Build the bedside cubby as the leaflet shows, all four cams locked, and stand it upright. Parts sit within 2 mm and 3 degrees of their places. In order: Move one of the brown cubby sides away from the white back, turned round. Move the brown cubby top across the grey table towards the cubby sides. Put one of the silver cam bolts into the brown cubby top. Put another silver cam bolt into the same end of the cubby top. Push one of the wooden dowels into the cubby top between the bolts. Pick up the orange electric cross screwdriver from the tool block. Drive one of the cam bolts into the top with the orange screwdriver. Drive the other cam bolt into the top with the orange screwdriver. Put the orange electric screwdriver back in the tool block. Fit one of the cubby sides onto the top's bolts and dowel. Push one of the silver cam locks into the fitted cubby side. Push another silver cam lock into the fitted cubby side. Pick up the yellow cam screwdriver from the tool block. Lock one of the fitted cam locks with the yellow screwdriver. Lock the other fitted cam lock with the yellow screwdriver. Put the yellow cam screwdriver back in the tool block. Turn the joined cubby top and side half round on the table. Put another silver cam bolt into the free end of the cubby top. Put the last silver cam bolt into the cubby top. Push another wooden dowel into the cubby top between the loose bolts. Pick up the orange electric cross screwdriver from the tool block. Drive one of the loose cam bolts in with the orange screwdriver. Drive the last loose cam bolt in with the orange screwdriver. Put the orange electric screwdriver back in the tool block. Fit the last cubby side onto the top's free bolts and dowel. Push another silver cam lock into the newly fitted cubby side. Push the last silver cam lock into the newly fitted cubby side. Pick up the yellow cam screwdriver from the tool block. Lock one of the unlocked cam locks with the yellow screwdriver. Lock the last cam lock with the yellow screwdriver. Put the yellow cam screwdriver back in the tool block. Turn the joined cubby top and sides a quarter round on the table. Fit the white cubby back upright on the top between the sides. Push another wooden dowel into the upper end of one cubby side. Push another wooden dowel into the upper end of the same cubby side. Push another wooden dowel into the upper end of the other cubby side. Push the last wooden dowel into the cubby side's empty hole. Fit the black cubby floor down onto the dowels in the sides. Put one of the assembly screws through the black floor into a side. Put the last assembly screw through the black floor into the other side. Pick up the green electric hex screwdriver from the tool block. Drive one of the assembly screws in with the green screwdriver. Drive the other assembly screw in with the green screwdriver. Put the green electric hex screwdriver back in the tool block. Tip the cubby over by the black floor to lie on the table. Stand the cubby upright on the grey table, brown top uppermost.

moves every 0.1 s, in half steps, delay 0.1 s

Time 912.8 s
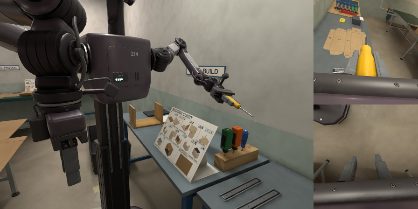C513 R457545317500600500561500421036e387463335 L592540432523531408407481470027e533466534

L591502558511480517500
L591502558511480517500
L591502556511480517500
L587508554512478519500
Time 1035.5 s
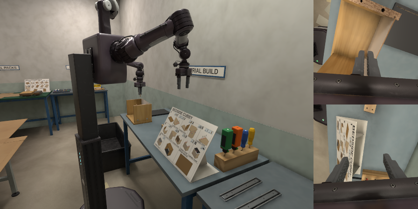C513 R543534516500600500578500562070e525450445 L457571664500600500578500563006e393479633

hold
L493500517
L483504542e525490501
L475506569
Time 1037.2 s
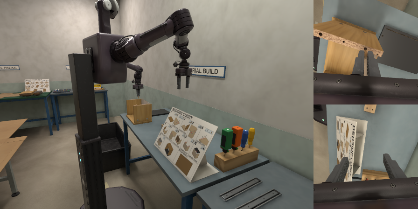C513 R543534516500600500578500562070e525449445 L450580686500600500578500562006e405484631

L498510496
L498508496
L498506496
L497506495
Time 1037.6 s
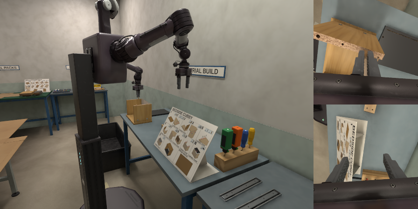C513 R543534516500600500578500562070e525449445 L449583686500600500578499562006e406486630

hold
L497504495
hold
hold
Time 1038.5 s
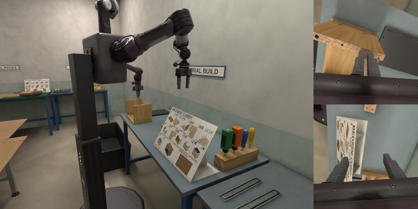C513 R543534516500600500578500562070e525449445 L449584686500600501578499562006e407486630

L498516496
L498518496
L496520497
L496522497
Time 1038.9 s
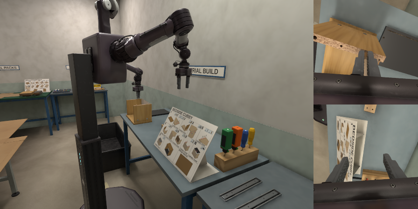C513 R543534516500600500578500562070e525449445 L449586686500600501578499563006e408488629

hold
hold
hold
L496502497
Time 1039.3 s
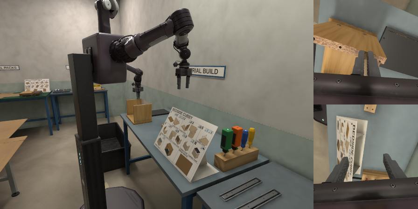C513 R543534515500600500578500562070e525449446 L449588686500600501578499563006e409489629

L497496495500500500516
hold
hold
hold
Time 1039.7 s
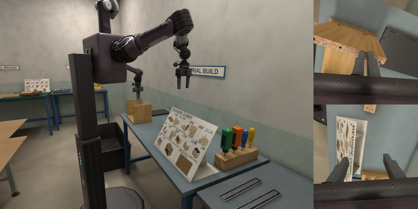C513 R543534516500600500578500562070e525449445 L449588686500600500578500563006e408489629

hold
hold
L496494497
L496476497
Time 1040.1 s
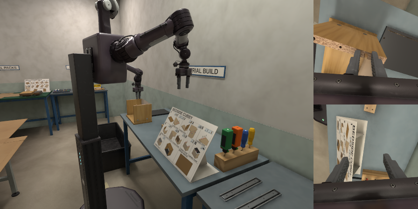C513 R543534516500600500578500562070e525449445 L449587686500600500578500563022e408488630

L498458496
L497468495
hold
hold
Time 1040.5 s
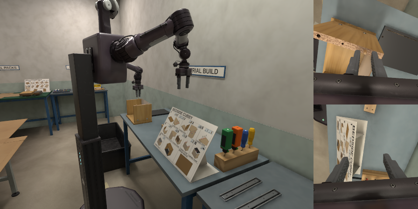C513 R543534516500600500578500562070e525449445 L449582686500600500578499563022e406485631

hold
L500502496501500502478
L501504493
hold
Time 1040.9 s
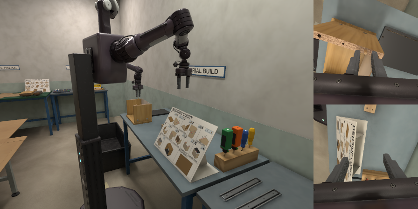C513 R543534516500600500578500562070e525449445 L449582686500600501578500563022e406485630

L497500495
L495504496
L497510495
L498514496
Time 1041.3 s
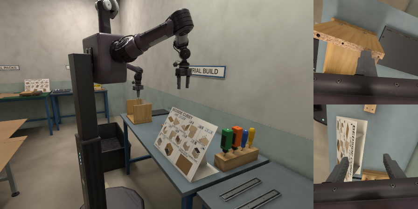C513 R543534516500600500578500562070e525449445 L449583686499600501578500563000e406486630

L498514496
L498516496
L497522495
L497528495
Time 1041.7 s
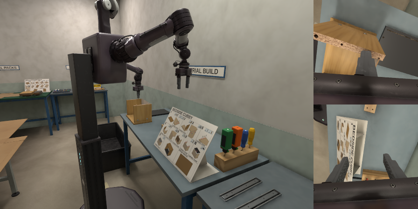C513 R543534515500600500578500562070e525449445 L450585686500600501578499563000e409488629

L498528496
L495512496
L495498496
L495480496
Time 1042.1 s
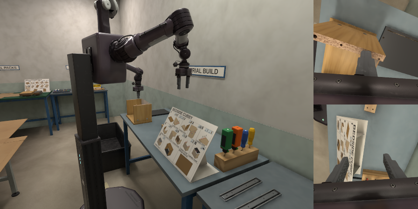C513 R543534515500600500578500562070e525449446 L450585686500600502578499563000e409488629

L495468496499500498522
L495472494
L495486491
hold
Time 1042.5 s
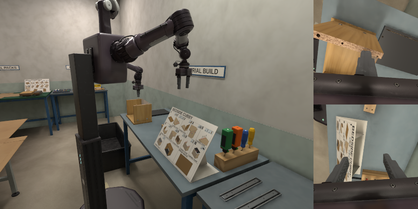C513 R543534516500600500578500562070e525449445 L449581686500600501578500562000e405485631

hold
hold
hold
hold
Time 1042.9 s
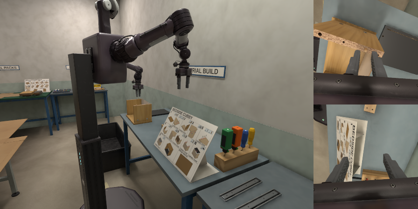C513 R543534516500600500578500562070e525449445 L450581686500600501578500562022e406485631

hold
hold
hold
hold
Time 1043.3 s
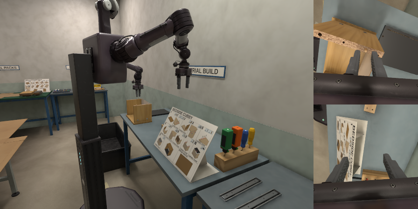C513 R543534516500600500578500562070e525449445 L450581686500600501578500563022e405485631

hold
B500496496
B498486484
B495472468
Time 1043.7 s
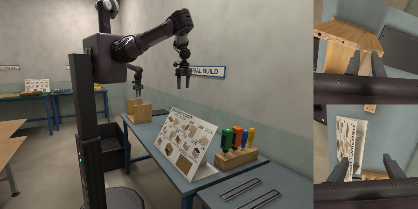C513 R543533515500600500579500561070e525449441 L452582685500600500579500562022e409485629

B493460454
B491452445
B491451444
B492456449
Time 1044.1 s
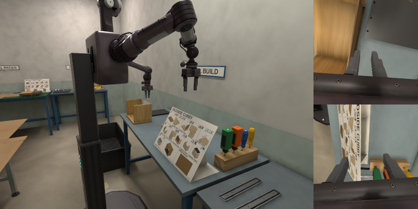C513 R551534484500600500586500551070e523450415 L481581665500600500586500552022e429484616

L485504506500500500500 B494466460
L484508515 B496479476
B499493492
hold
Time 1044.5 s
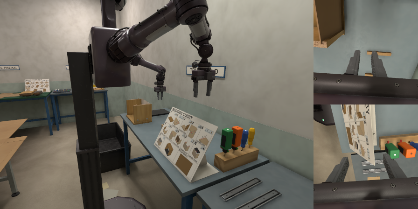C513 R555534449499600501592500540070e519449388 L509580638500600502592500540022e451485598

hold
hold
hold
hold
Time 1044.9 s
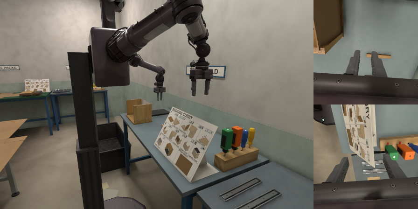C513 R554534454500600499592500540070e519449389 L507582642500600500591500540022e451485598

hold
hold
hold
hold
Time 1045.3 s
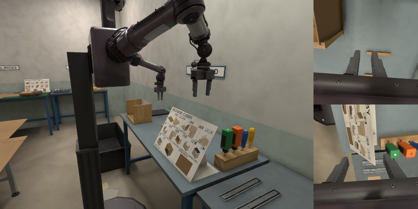C513 R555534451500600500592500540070e519449388 L508581639500600501592500540022e451485598

L501506480
L507514456
L511524434
L515532417
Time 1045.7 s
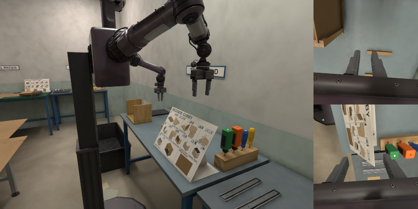C513 R555534453500600500592500540070e519449388 L509583636500600501592500540022e450485599

L518538412
L519538413
L519538413
L519538413
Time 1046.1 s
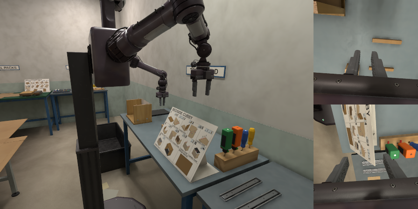C513 R555534452500600500592500540070e519449388 L514592615500600501591500540022e449490598

L519536413
L516536413
L518536412499500499500e534522475
L518538415
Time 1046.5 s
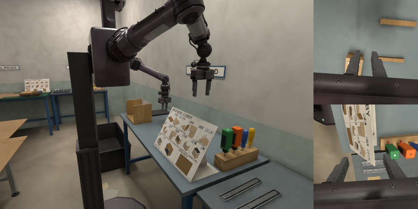C513 R555534452500600500592500540070e519449388 L518600599500600501591500540022e453494595

L519538416
L517536417
L512528433
L508520452
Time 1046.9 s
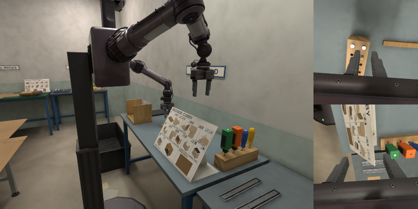C513 R555534452500600500592500540070e519449388 L522608580500600500591500540022e459500589

L503510476
hold
hold
L497498500
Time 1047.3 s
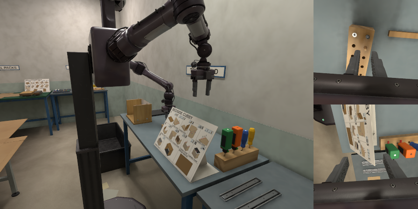C513 R555534452500600500592500540070e519449388 L524611574500600501591500540022e462502586

hold
hold
L499498501
hold
hold
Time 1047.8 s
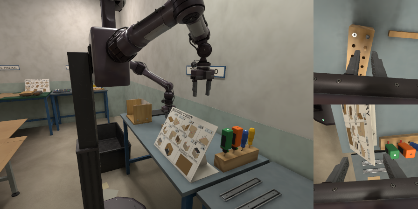C513 R555534452500600500592500540070e519449388 L524611574500600500591500540022e462502586

hold
L497514500499500501500
L497528497
L496530496
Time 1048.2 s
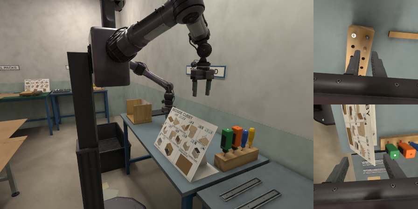C513 R555534452500600500592500540070e519449388 L524614574500600500591500540022e462503585

L497524497
L496522501
L496520501
L497512500
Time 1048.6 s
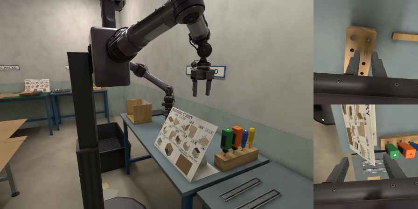C513 R555534452500600500592500540070e519449388 L524620573499600500591501540022e464506582

hold
hold
L497498500500500500478
hold
hold
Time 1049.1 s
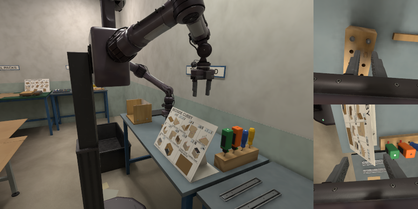C513 R555534452500600500592500540070e519449388 L524621573499600500592501540022e464507581

hold
hold
hold
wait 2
L496484501
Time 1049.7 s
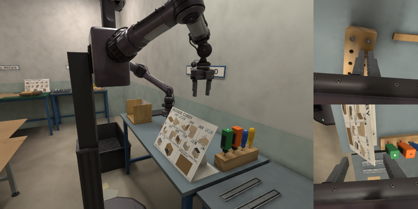C513 R555534452500600500592500540070e519449388 L524621573499600500592501540006e464507581

L496468501
L499450501
L493438504e494462524
L475432523e474458540
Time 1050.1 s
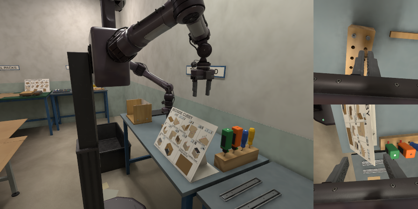C513 R555534452500600500592500540070e519449388 L524613573500600500591500540006e462504585

L455432543e455460548
L443434556
L440436559
L439438560
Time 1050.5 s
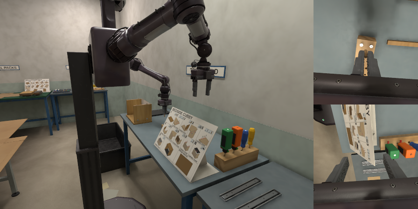C513 R555534452500600500592500540070e519449388 L514598583500600500591500540006e452494596

L440440562
L439446560
L436450563
L434452567500500500500
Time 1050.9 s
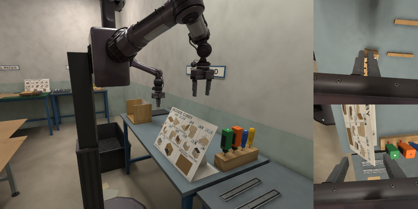C513 R555534452500600500592500540070e519449388 L501585597500600500592500540006e436487604

L431456567
L431462567
L431468570
L429472571
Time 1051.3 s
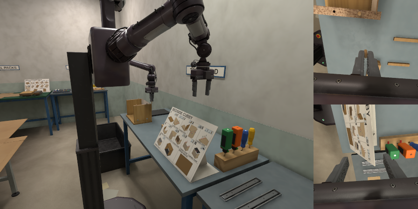C513 R555534452500600500592500540070e519449388 L486576612500600499592500540006e419482607

L429476571
L428480570
L428484570
L428488572
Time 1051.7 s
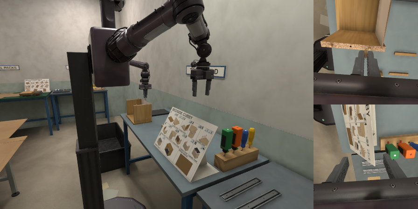C513 R555534452500600500592500540070e519449388 L471572629500600499592500540006e406480606

L428492572
L428496572
L427498571
L427498571
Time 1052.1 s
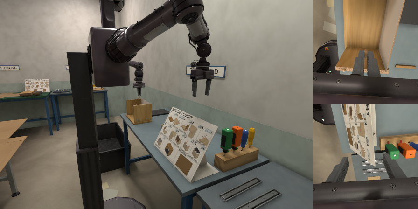C513 R555534452500600500592500540070e519449389 L455571645500600499592500540006e398479604

L428498572
L428498572
L428498570
L428498570e536500508
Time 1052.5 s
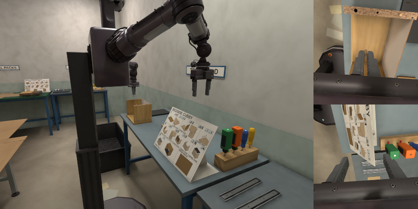C513 R555534452500600500592500540070e520449389 L439571662500600499592500540006e398479604

L431502567
L452514551
L470532527
L485536510
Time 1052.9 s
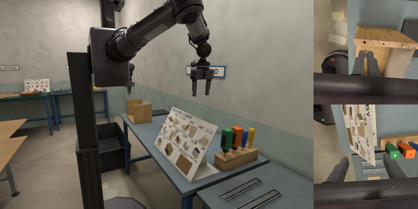C513 R555534452500600500592500540070e519450388 L426574675500600499592500540006e408481606

L494532500
L497516494
L497502494
hold
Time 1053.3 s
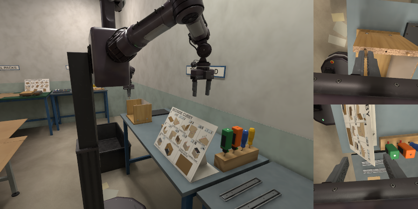C513 R555534452500600500592500540070e519450388 L425579676500600499592500540006e413485606

hold
hold
hold
L500498494
